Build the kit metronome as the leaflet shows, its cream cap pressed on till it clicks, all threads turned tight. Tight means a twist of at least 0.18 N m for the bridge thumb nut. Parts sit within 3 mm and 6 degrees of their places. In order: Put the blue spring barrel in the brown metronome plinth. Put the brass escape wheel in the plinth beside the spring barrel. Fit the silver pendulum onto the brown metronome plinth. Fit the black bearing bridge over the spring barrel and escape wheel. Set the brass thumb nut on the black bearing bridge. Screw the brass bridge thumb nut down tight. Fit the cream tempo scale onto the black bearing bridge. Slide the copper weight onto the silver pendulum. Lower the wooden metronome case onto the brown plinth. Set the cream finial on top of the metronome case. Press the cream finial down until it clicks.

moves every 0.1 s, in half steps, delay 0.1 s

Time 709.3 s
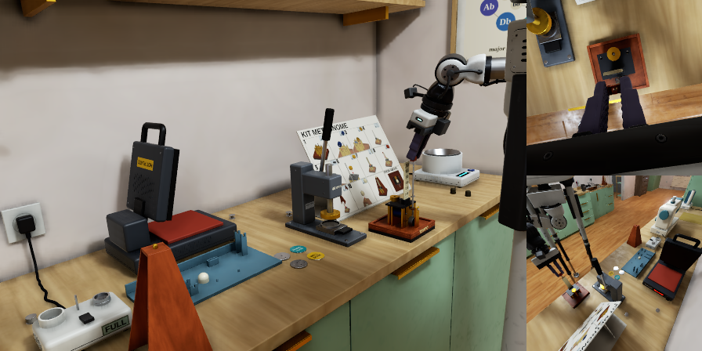C514 R593562513475592530575499566015e684514448

hold
R500500500
R500494500
R500492500
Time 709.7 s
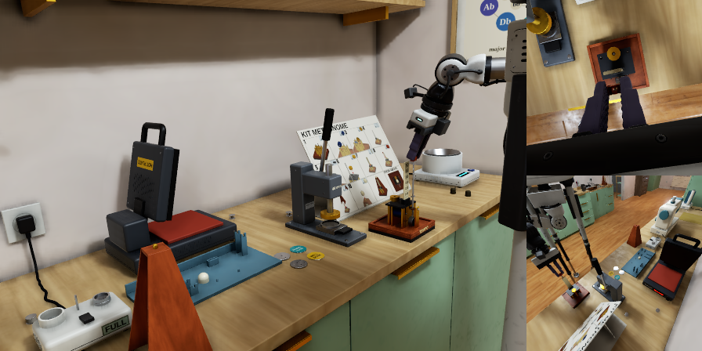C514 R593562513475592530576499566015e684513448

hold
R502502499
R500506500
R500508500
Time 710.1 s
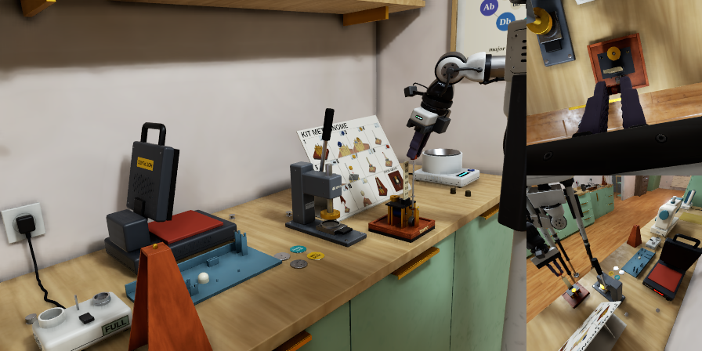C514 R593561513476592530575499566015e684513448

R500508500
R500506500
hold
hold
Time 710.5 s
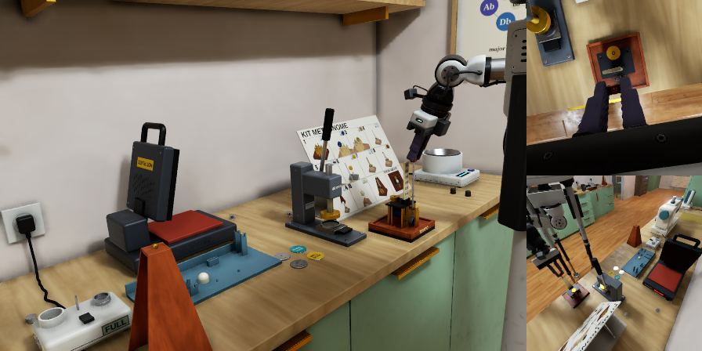C514 R593562513475592530575499566015e684514448

hold
R500504500
R500524500
R500546500
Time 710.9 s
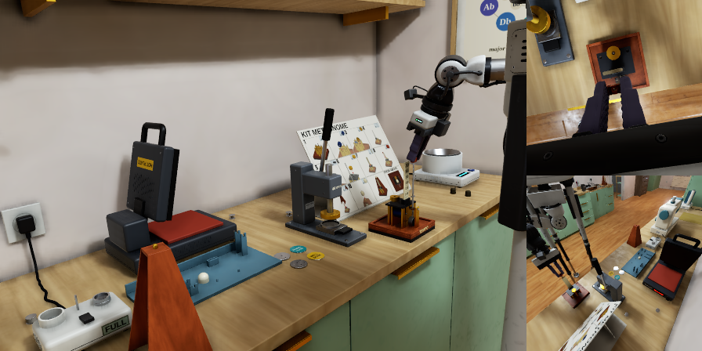C514 R593563513475592530575499566015e684514448

R500562500
R500568500
R500566500
R500560500
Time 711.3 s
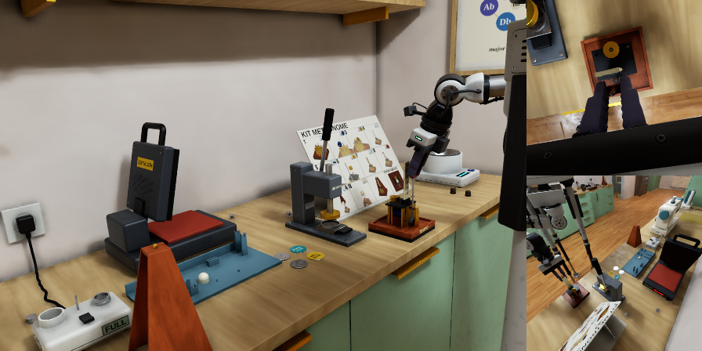C514 R593575513475592530575499566015e685519449

R500544497
R499526498
R500510500
R500504500
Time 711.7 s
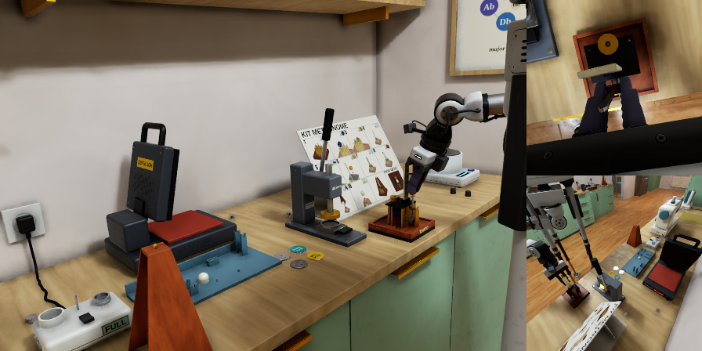C514 R593585513476592530576499566015e685524451

hold
hold
R500500500500500500510
hold
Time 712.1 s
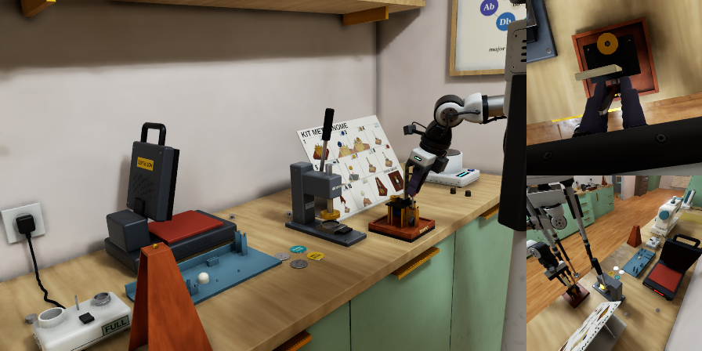C514 R593585513476592530576499565015e685524450

hold
hold
R503496497
R513480487
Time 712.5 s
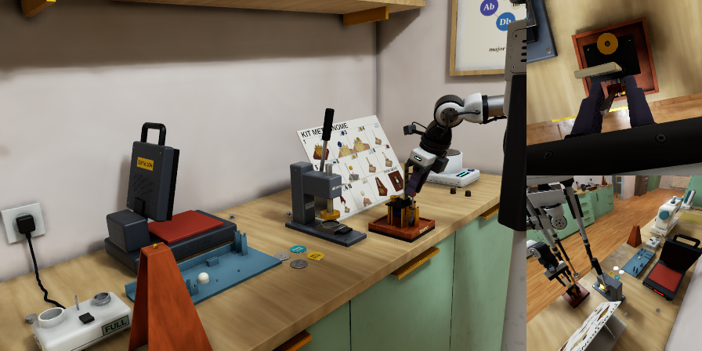C514 R593585513476592530576499565025e685524451

R521464475
R524458473
R521464475
R513478487
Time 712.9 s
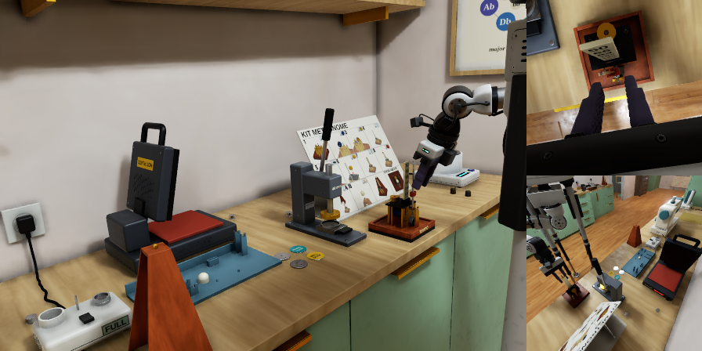C514 R597579509476592530576499565025e687521444

hold
hold
hold
R497500497
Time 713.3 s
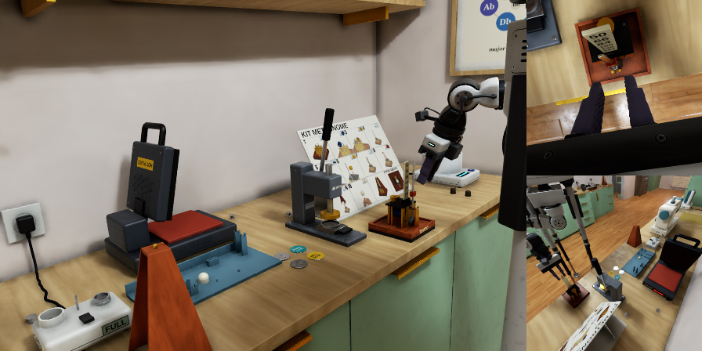C514 R598576507476592530576499565025e689520441

R487498480496498498500
R469496461492494496500
R445492441488490492500
R424488430487486490540
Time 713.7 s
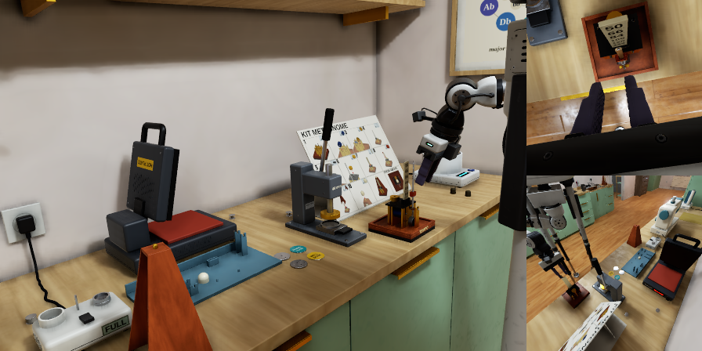C514 R594576502477594525574500568025e686516446

R407488429486482488540
R398488430487478490540
R393490434492476491540
R392490435497474493535
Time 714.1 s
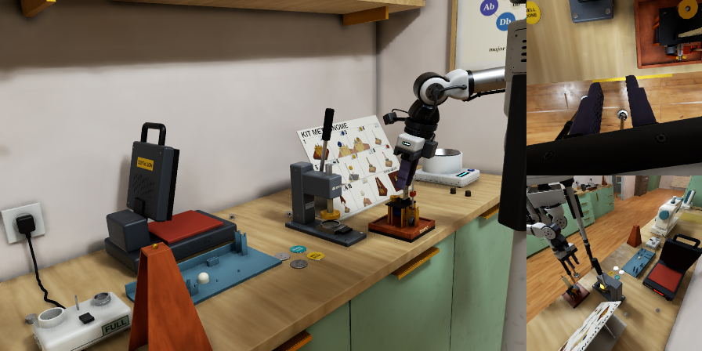C514 R573573487482597514563501577042e670507465

R392490433498472494500e392488589
R394492431502472496500e386514589
R397492432505470496500e375506575
R398492430503470495500
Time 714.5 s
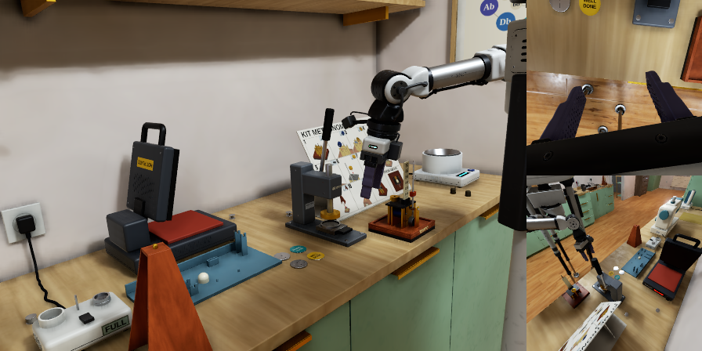C514 R550571472484598511546498589070e644506483

R398490428503470495500e356502551
R397490429503470495500e350514543
R397492429503470495500e351502525
R398492428502468493500e352488504
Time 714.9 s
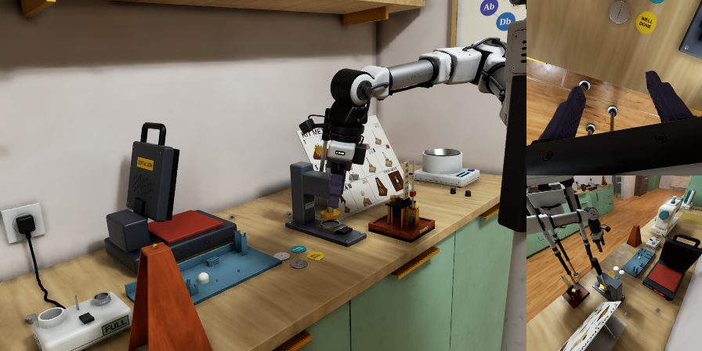C514 R531569459486599510528494596070e621506491

R400490426502468493500e356488490
R398488428501470494500e363492479
R398488428501470494500e368498470
R400490426499468493500
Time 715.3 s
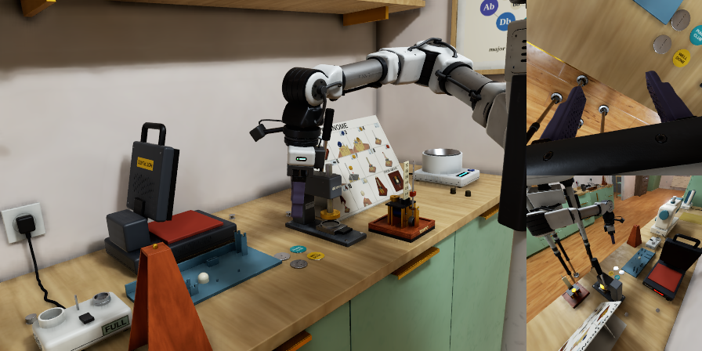C514 R509567444489599509505492600070e589504489

R399488425499468493500
R400490426499470493500
R400490426498470494500
R400490426498470494500
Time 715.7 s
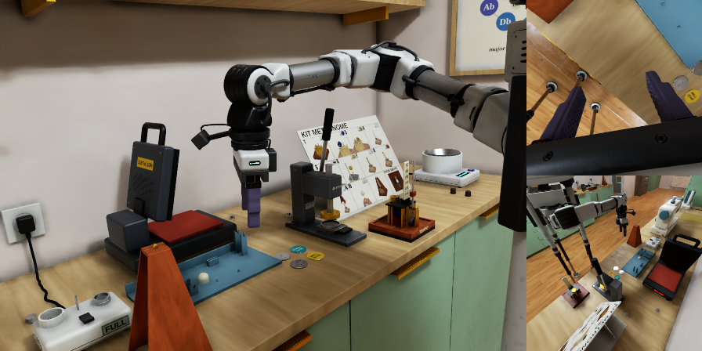C514 R484564426494600506479493597070e556506475

R400488426496470495500
R401490428496470495500
R406492434496472495500
R415492442497474497500
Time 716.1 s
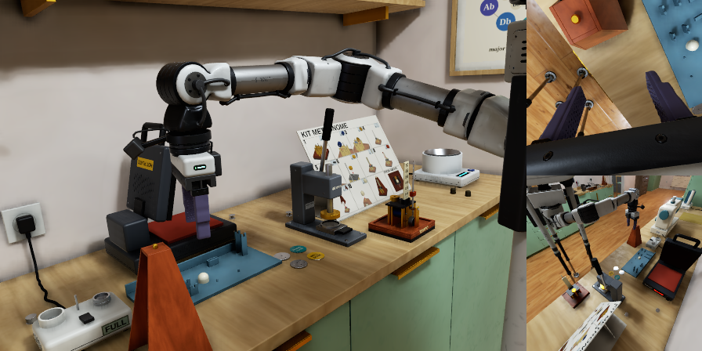C514 R463562410498600502457498590070e536510457

R435494457499480498500
R456496474499488498500
R477498490498494501500
hold
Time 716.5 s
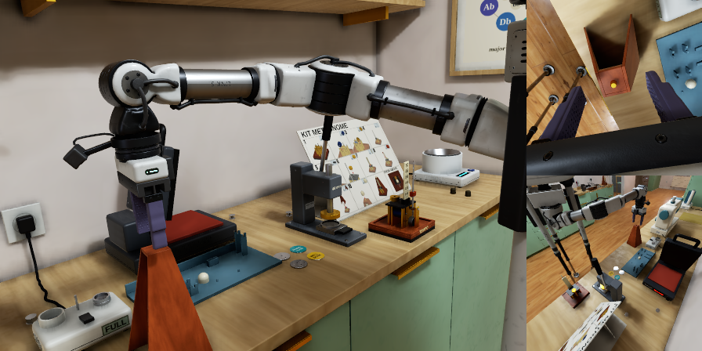C514 R451560402501600500446500584070e528512445

R498500501
hold
R500500500
R504502499
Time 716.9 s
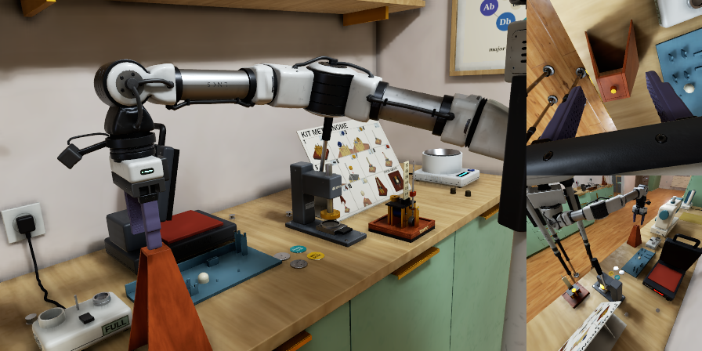C514 R450560402500600500445500584070e528512445

R506506498
R503522497
R502540499
R502546499
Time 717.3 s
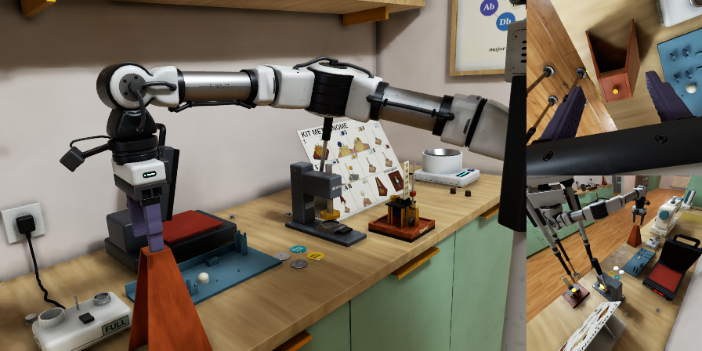C514 R451562402500600500446500584070e529513446

R500542500
R500530500
R500522500
hold
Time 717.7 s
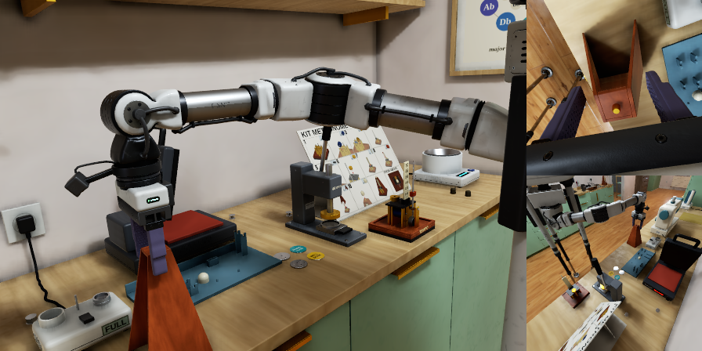C514 R451571402500600500446500584070e528516447

R500504500
R500500500500500500460
R500500500500500500460
R500500500500500500460
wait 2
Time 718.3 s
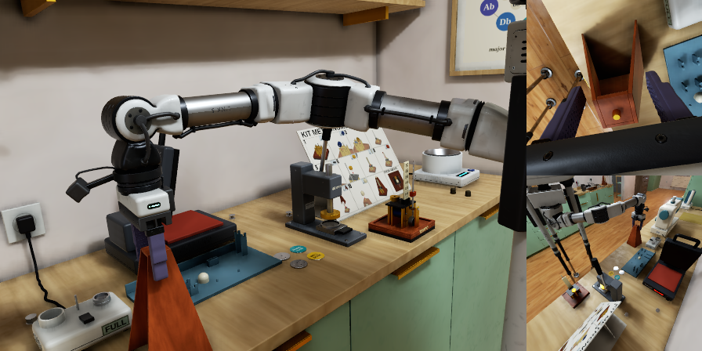C514 R451573402500600500446500584061e528517448

R500500500500500500460
R500500500500500500490
R500500500500500500490
R500500500500500500490
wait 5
R500492500
R500486500
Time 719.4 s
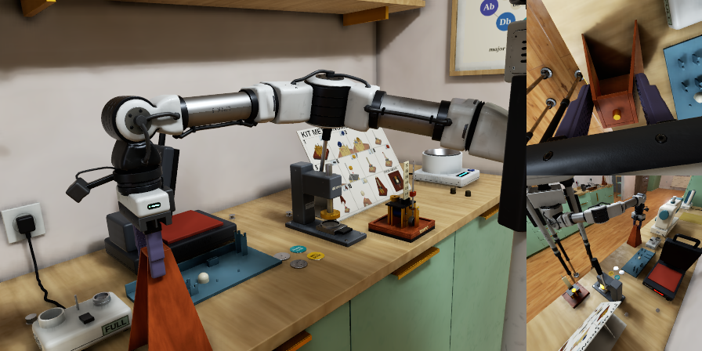C514 R451573402500600500446500584048e528517448

R500482500
R500484500
R500490500
hold
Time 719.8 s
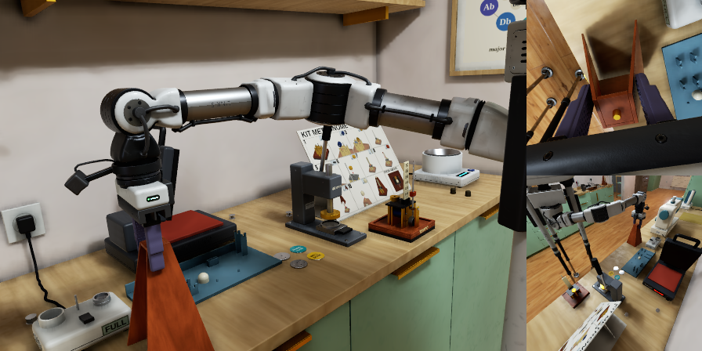C514 R451569402500600500446500584048e528516447

R500498500
hold
R501496502
R513482510500496500500
R526466523500490500500
